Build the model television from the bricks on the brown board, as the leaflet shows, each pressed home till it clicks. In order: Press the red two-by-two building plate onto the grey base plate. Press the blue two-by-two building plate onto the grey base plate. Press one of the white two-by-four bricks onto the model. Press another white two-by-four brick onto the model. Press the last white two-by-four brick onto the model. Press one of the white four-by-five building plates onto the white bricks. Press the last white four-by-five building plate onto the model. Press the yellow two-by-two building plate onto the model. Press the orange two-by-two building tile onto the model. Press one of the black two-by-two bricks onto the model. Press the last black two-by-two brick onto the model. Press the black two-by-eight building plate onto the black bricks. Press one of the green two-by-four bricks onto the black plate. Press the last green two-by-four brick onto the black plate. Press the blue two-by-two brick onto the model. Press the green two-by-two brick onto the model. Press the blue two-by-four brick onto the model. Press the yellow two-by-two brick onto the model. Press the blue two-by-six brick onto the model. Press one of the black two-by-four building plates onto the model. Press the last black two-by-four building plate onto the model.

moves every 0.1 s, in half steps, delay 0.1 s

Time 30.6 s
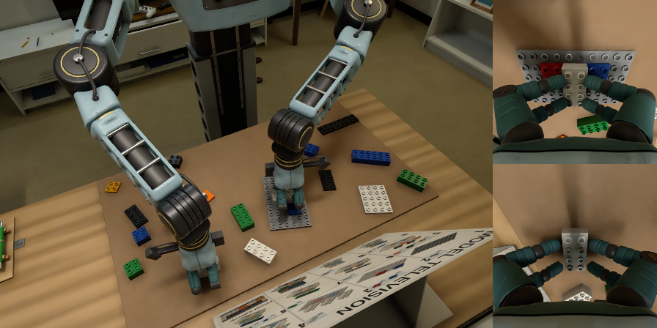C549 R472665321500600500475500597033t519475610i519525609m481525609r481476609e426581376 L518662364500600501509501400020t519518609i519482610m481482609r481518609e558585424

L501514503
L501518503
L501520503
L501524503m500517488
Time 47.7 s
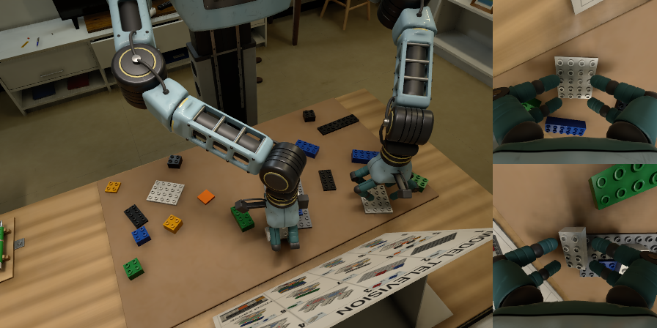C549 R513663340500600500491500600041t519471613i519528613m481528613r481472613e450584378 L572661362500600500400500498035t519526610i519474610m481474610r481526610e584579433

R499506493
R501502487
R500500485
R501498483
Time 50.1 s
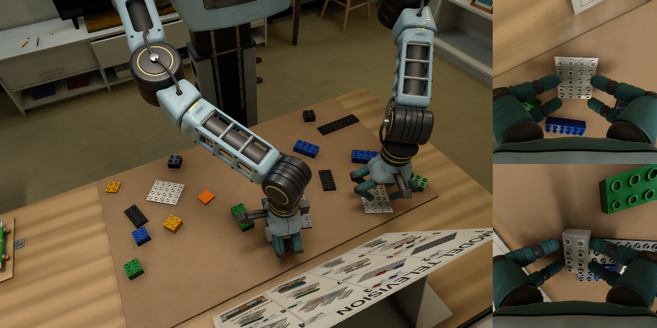C549 R513665340497599512479488597037t519473611i519526612m481527612r481473612e461584382 L572661362500600500400500498035t519526610i519474610m481474610r481526610e584579433

R499502508508498501500
hold
R496498505
hold
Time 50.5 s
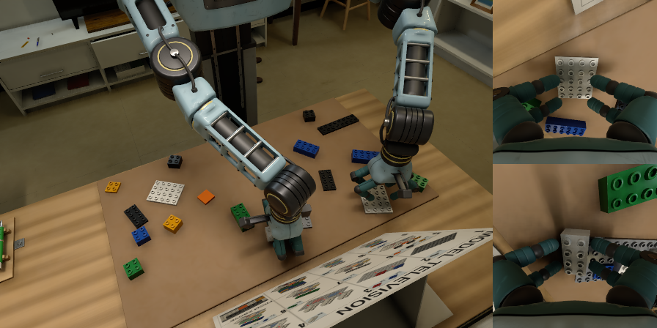C549 R513666340497598517478482596038t519473611i519527612m481528612r481473612e466584384 L572661362500600500400500498035t519526610i519474610m481474610r481526610e584579433

hold
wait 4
R496498505
hold
hold
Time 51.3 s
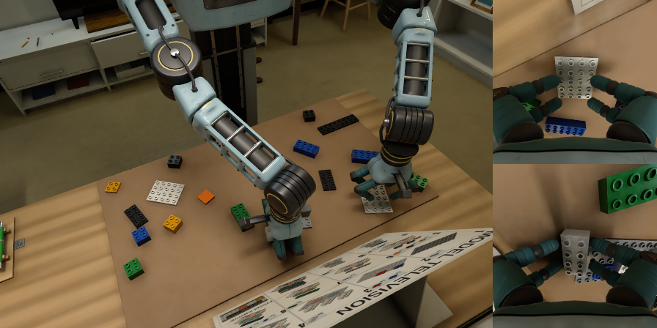C549 R513666340496598517478483596038t519473611i519527612m481528612r481473612e465584383 L572661362500600500400500498035t519526610i519474610m481474610r481526610e584579433

hold
R496500505t500509498i500491497m500491497r500509497
R495502507
hold
R496502505t500498499i500500499m500501499r500499499
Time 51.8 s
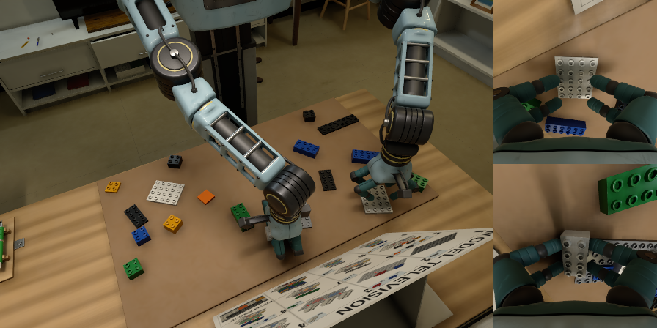C549 R513666341496598517478483596028t519479610i519523611m481523611r481478611e465584383 L572661362500600500400500498035t519526610i519474610m481474610r481526610e584579433

Rt500500498i500496497m500496498r500503498
Rt500503497i500491495m500492496r500507496
R497494503i500492496
R497488503t500508496i500489494m500490494r500511494
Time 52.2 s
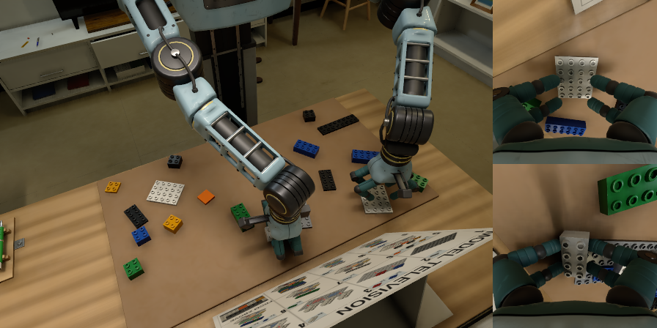C549 R513667341496598517478482596028t519478609i519522609m481522610r481478610e466585384 L572661362500600500400500498035t519526610i519474610m481474610r481526610e583579433

R494486498494502499500
R493486495488504497500r500510494
R490490487482506497500
R488496477480510496500
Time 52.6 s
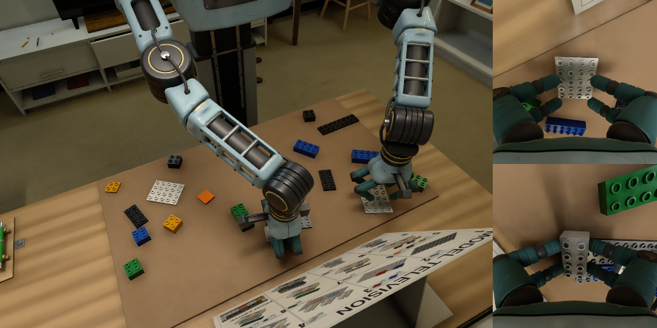C549 R512665339497599512480488597027t519479609i519522609m481522610r481479609e459584381 L572661362500600500400500498035t519526610i519474610m481474610r481526610e584579433

R485504469480510496500
R486510468480510496500
R491508476
hold
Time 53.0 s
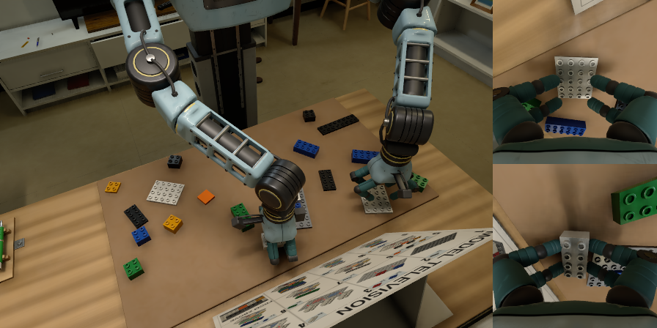C549 R511666334500600501485499599027t519479609i519522609m481522610r481479609e455584379 L572661362500600500400500498035t519526610i519474610m481474610r481526610e584579433

hold
hold
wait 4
R499498502
hold
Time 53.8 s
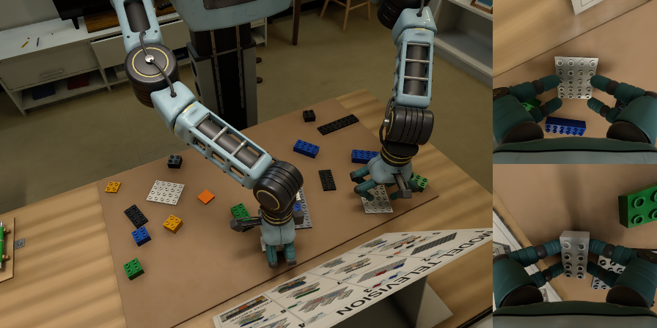C549 R510666333500600500485500599027t519479609i519522609m481522610r481479609e455584379 L572661362500600500400500498035t519526610i519474610m481474610r481526610e584579433

hold
hold
R498504504t500505497i500492495m500492495r500507496
R498506504t500502500i500497499m500497499r500502499
R498506504t500499500i500501500m500501500r500499500
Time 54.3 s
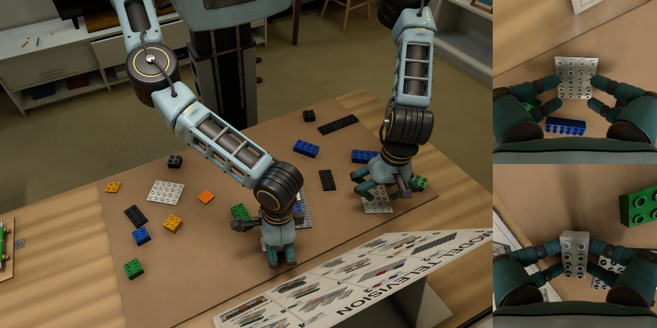C549 R511666333500600500486500599027t519479609i519522609m481522610r481479609e455584379 L572661362500600500400500498035t519526610i519474610m481474610r481526610e584579433

Rt500497500i500503500m500503500r500497500
Rt500496501i500503501m500504501r500496501
R498498506t500496502i500503501m500504501
R498494506m500502501
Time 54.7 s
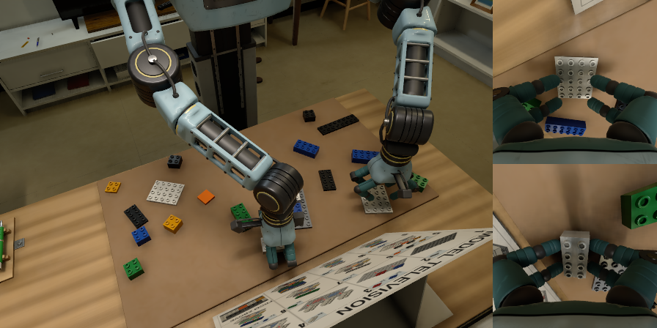C549 R511667333500600500485500599033t519475609i519525610m481525610r481475610e456585380 L572661362500600500400500498035t519526610i519474610m481474610r481526610e584579433

R498488506m500501500
R498482506
R496482505
R498486504
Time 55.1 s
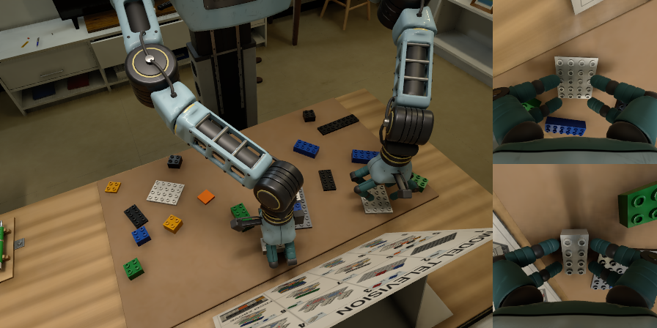C549 R510666333500600500485500599037t519474611i519526611m481526611r481474610e454584379 L572661362500600500400500498035t519526610i519474610m481474610r481526610e584579433

hold
hold
hold
hold
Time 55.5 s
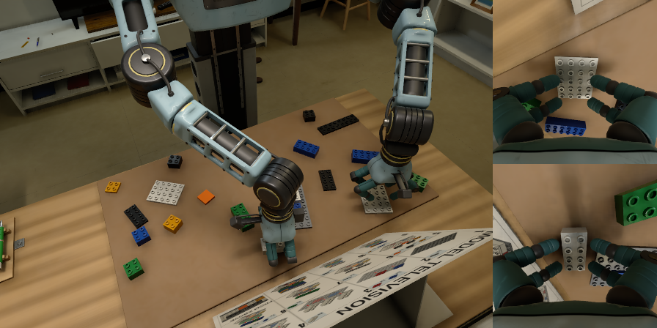C549 R511665333500600500485500599037t519474611i519526611m481526611r481474610e453584379 L572661362500600500400500498035t519526610i519474610m481474610r481526610e584579433

R497498503t500510498i500490498m500490498r500511499
R497500503498498499500
hold
Rt500506499i500494499m500494499r500506499
Rt500501500i500499500m500499500r500501500
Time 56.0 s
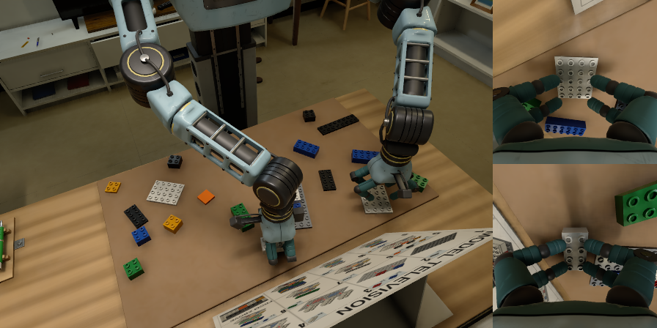C549 R510665334500600500485500599020t519482609i519518609m481518609r481482610e453584378 L572661362500600500400500498035t519526610i519474610m481474610r481526610e584579433

Rt500504497i500493496m500493496r500507495
Rt500508494i500487491m500487491r500513491
Rt500511491i500483487m500483487r500517486
Rr500517487
R497500501
R497494501t500511492
R498484504
R505472513500502500500
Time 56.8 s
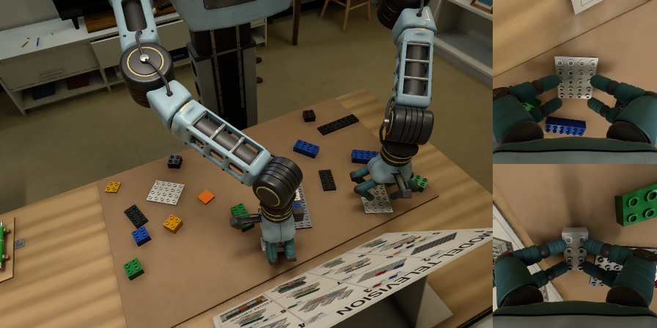C549 R510664333500600500485500599020t519482609i519518609m481518610r481482610e453584378 L572661362500600500400500498035t519526610i519474610m481474610r481526610e583579433

R515462526
R528466545500506500500
R538474562500508500500
R541488566502508501500
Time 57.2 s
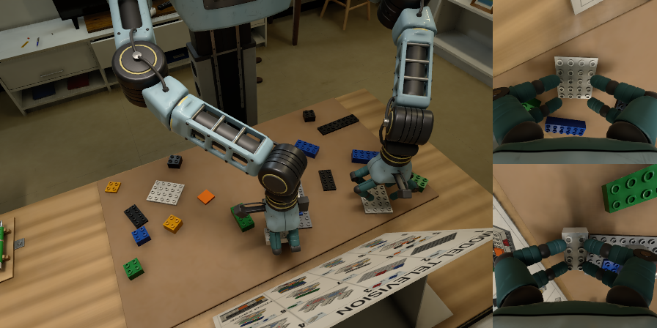C549 R514659339500600499487501599020t519482609i519518609m481518610r481482610e451582377 L572661362500600500400500498035t519526610i519474610m481474610r481526610e584579433

R536500557502506501500
R525510539
R512514523
hold
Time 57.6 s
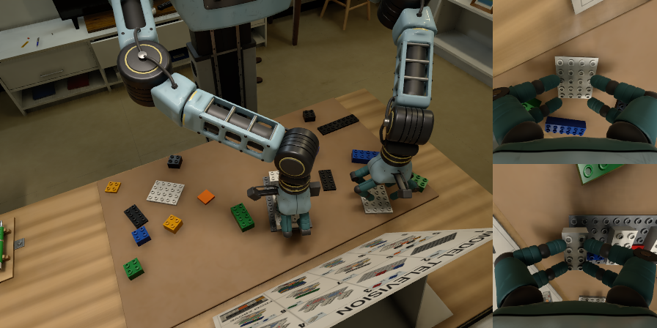C549 R520660346500600500490500599020t519482609i519518609m481518610r481482610e453583378 L572661362500600500400500498035t519526610i519474610m481474610r481526610e583579433

hold
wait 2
Lt500504504i500495504m500496504r500505504
R498502504 L498502504t500506505i500494505m500494505r500506505
R498504504501502498500 L498506504500502500500i500494505
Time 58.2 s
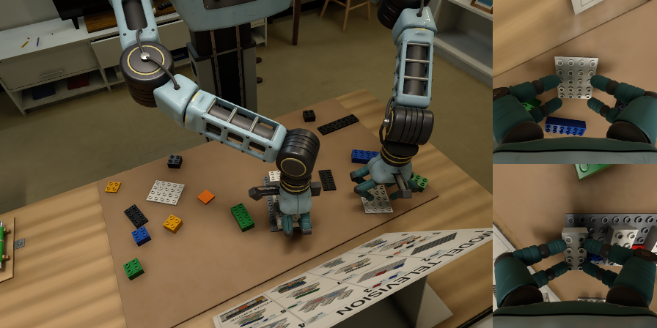C549 R520661347500600500490500599020t519482609i519518609m481518610r481482610e453583378 L572661362500600500400500498039t519528612i519473611m481473612r481527612e583579433

R498506506 L498510506500504500500
L496512505t500501501m500498501
R498502504498500499500 L496512505498502499500
R498502504 L498512504498502499500
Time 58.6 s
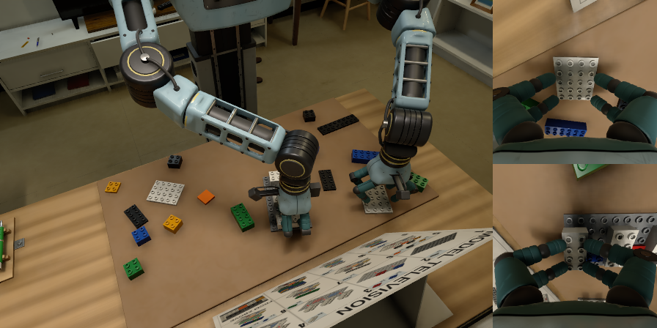C549 R520662347500600501491499600020t519482609i519518609m481518610r481482610e453583378 L572662362500600500400500499047t519532615i519468615m481469615r481531615e583580433

R498502504 L498512504
R498502504 L498512504
R499504502 L498512504
R499506502 L498510504
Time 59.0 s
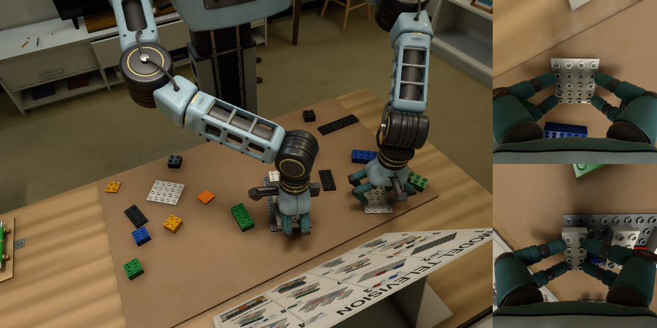C549 R520662347500600500491500600020t519482609i519518609m481518610r481482610e453584378 L571665362500600500400500500048t519532616i519468615m481468615r481531615e582581433

R499510502
R499514502
R497518501
R497520501
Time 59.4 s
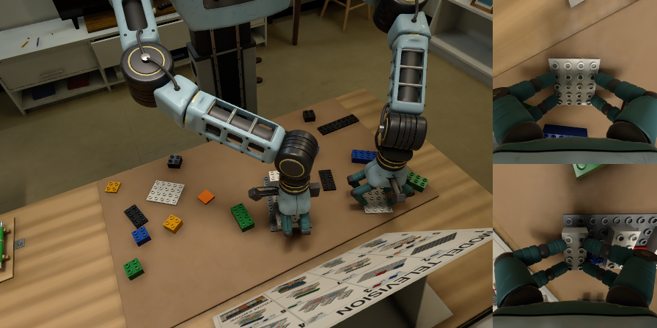C549 R520662347501600500491500600020t519482609i519518609m481518609r481483609e453584379 L571666363500600500400500500048t519532616i519468615m481468615r481531615e582582433

R497524501
R499528502
R499528502
R499530502
